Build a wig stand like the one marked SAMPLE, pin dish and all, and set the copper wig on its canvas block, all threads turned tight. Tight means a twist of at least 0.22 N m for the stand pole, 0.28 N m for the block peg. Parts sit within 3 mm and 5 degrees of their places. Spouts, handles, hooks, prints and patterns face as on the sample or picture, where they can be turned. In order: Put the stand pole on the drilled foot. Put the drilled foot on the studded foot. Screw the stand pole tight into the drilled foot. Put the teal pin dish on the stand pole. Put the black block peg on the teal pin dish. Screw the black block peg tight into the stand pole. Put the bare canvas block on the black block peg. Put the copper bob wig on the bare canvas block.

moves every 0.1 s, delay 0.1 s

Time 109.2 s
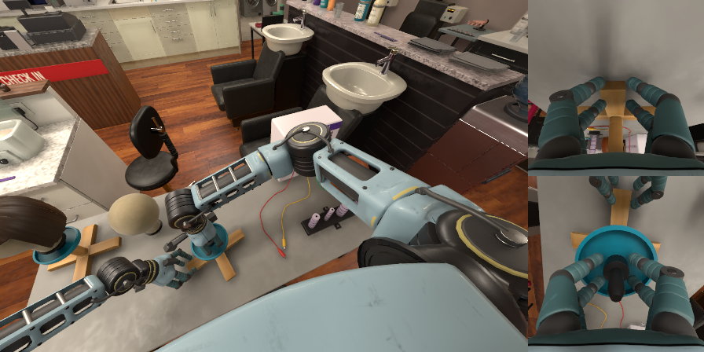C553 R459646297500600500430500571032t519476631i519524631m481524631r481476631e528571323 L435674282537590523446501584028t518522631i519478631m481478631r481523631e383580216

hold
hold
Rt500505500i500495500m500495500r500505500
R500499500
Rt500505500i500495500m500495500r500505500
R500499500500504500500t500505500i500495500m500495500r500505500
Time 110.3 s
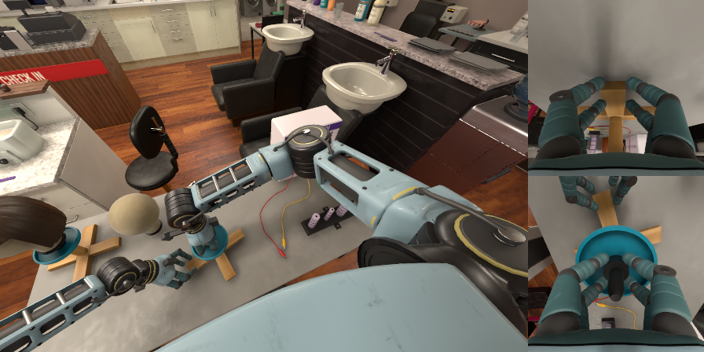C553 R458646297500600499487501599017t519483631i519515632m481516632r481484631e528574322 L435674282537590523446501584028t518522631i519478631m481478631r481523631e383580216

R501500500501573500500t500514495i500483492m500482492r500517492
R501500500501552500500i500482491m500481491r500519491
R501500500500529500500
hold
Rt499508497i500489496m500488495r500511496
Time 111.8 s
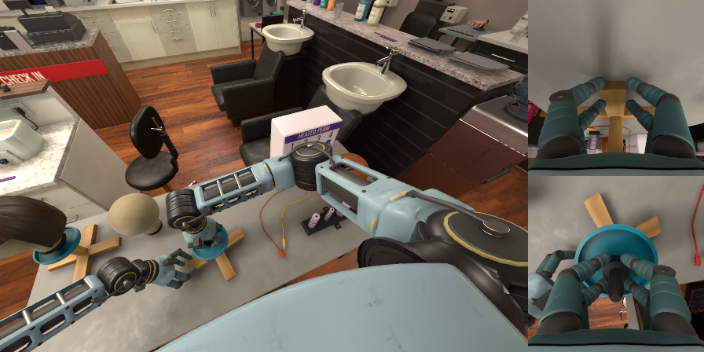C553 R458646297500600499599500514011t520487630i519513630m481515630r481486630e531582320 L435674282537590523446501584028t518522631i519478631m481478631r481523631e383580216

hold
hold
R500499500501524500500
R500499499501548500500
R501499499500568500500
R501499499500570500500t499508497i500487494m500485494r500513495
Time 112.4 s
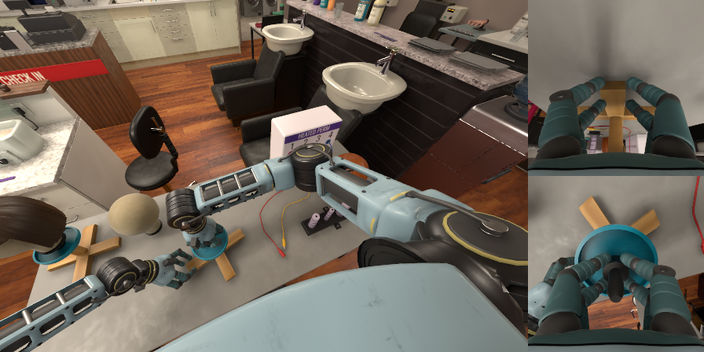C553 R458646297500600500599500483011t519486630i519513630m481515631r481486630e531584319 L435674282537590523446501584028t518522631i519478631m481478631r481523631e383580216

R501499500500551500500t499510496i500485493m500484493r500515494
R500499500500528500500t499511496i500483492m500482492r500517493
Rt499509497i500486494m500485494r500514494
Rt499508497i500488495m500487494r500512495
Rt499509497i500486494m500485494r500514495
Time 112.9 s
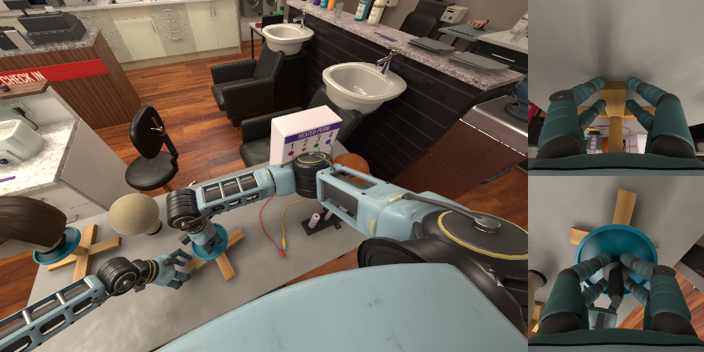C553 R458646297500600500575500433011t519486630i519513630m481515631r481486630e532587318 L435674282537590523446501584028t518522631i519478631m481478631r481523631e383580216

Rt499510496i500484493m500483492r500516493
R501499500500513500500t499511496i500483492m500482492r500517493e501506497
R501499500500536500500 Lm500491503
R501499500500558500500
R500499499500571500500t499509497i500486494m500485494r500514494
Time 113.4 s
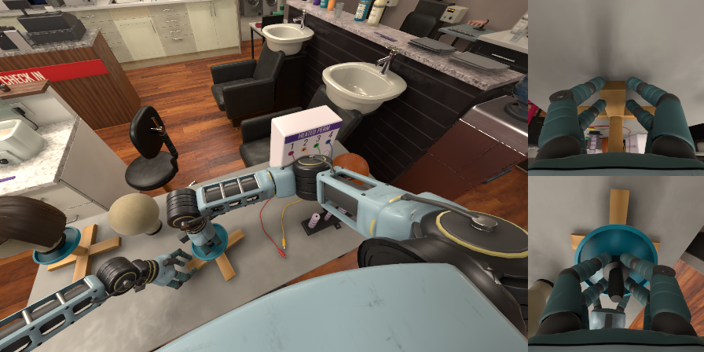C553 R458646297500600499550500414010t519487630i519513630m481515630r481487630e533590316 L435674282537590523446501584028t518522631i519478631m481478631r481523631e383580216

R501499500500562500500t499507497i500489495m500488495r500511495
R501499500500540500500
Rt499508497i500487495m500486495r500512495
Rt500510496i500485493m500483493r500514494
Rt500511495i500483492m500482492r500516493
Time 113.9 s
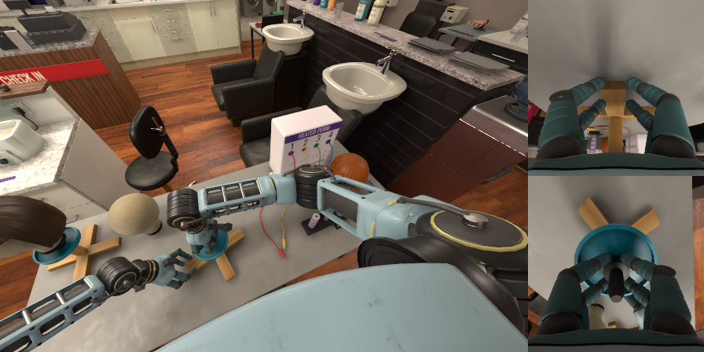C553 R458646297500600499497499400011t519486630i519513630m481515631r481487630e533594314 L435674282537590523446501584028t518522631i519478631m481478631r481523631e383580216

hold
R500499500500504500500t499513495i500480491m500479490r500519491
R500499500500525500500t499515493i500476487m500474487r500523488
R500499500500548499500i500475486m500474486r500524487
R500499500500567499500t499515493
R500499500500570500500
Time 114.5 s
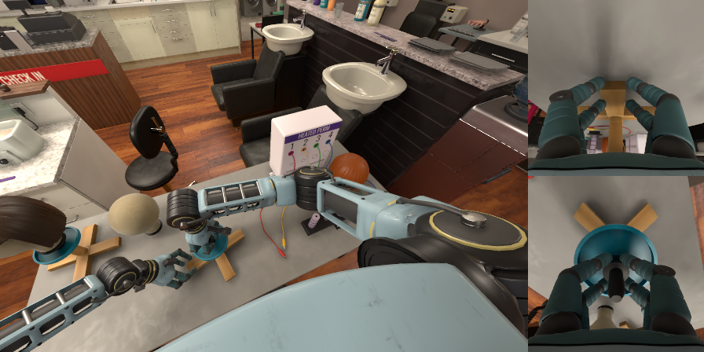C553 R458646297500600499467499406009t519488629i519513630m481514630r481488630e533597311 L435674282537590523446501584028t518522631i519478631m481478631r481523631e383580216

R501499500501552500500
R500498500501529500500
R500498501
hold
hold
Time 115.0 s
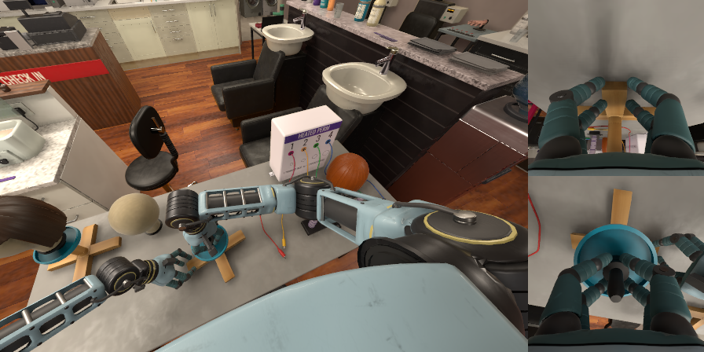C553 R458646297500600500423500437008t519488629i519512630m481513630r481488630e533600309 L435674282537590523446501584028t518522631i519478631m481479631r481523631e383580216

hold
R500498501500496500500t500508497i500487495m500487495r500512495 Lm500488502
R500498501500491500500t500499500i500499500m500501500r500501500
Rt500498500i500502500m500502500r500498500
R500499501500495501500t500496500i500504500m500504500r500496500 Lm500488503
Rt499493500i500507500m500506500r500493500 Lm500488503
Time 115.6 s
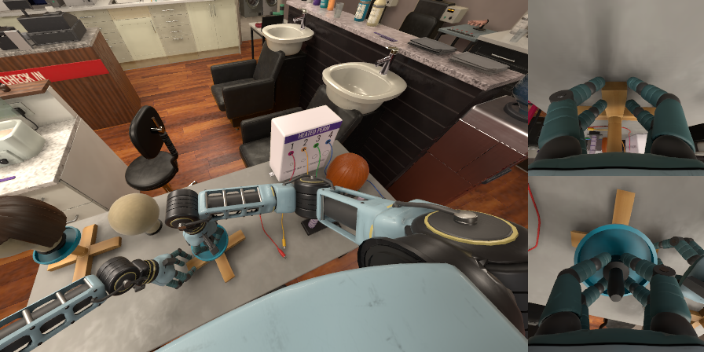C553 R459646297501600500428500431013t520486630i519514630m481516630r481486630e533599309 L435674282537590523446501584028t518522631i519478631m481479630r481523631e383580216

Rt499491501i500509500m500508500r500491500
R500499500500500500500t499491501i500509500m500508500r500490500 Lm500487503
Rt499496501m500504501r500494501
R501500500500487500500i500503501m500502501r500497501
R501500500500464500500i500500501 Lm500487504
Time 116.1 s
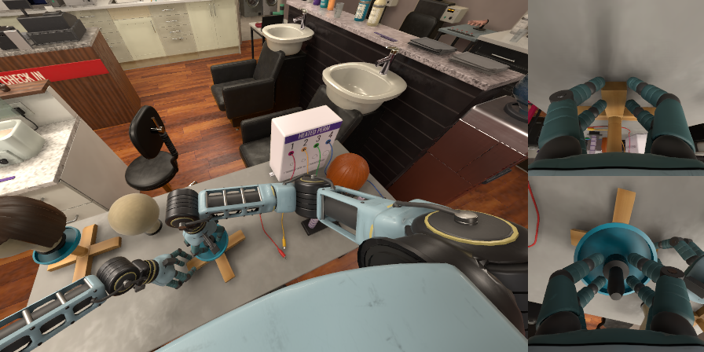C553 R458646297500600500429500430032t519476631i519524630m481524631r481476631e533599309 L435674282537590523446501584028t518522631i519478631m481478630r481523631e383580216

R501500500500442500500
R501500499500430499500e497484512
R501499499500426500500 Lm500486504
R501499499500425500500
R501499500499424500500
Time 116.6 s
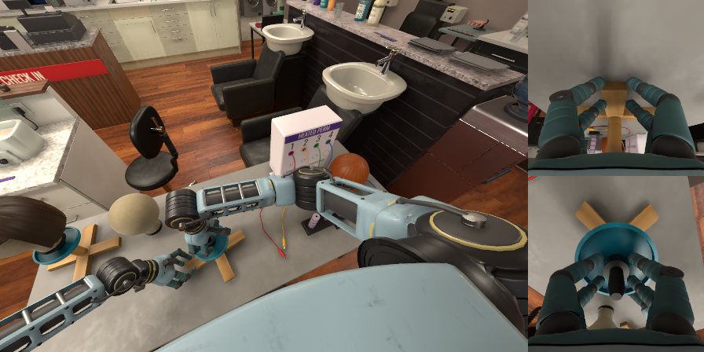C553 R458646297500600500505500400032t518476631i519524631m481524631r481475631e533592314 L435674282537590523446501584028t518522631i519478631m481479631r481523631e383580216

R501499500499424500500
R502499500500424500500 Lm500485503
R502500500500425500500
R501500500500425500500
R501500500500425500500
